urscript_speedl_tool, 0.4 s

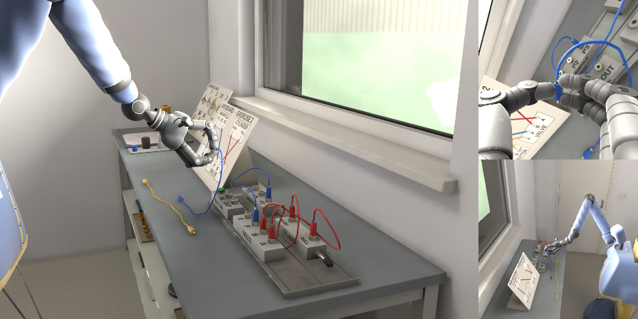R -80 338 1314, 77 57 30, -31 74 -60, 4, tips 0 -15 159, 15 10 161, -15 14 161. Base. Camera 538, 0 27 96, 100 1 0

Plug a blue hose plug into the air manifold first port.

speedl(in_tool([-0.012, -0.092, 0.115, 0.36, 0.15, -1.42]), a=5)
rq_move(255)
set_thumb([0.000, 0.000, 0.000])
set_index([0.000, 0.000, 0.000])
set_middle([0.000, 0.000, 0.000])
set_base([0.000, 0.000, 0.000])
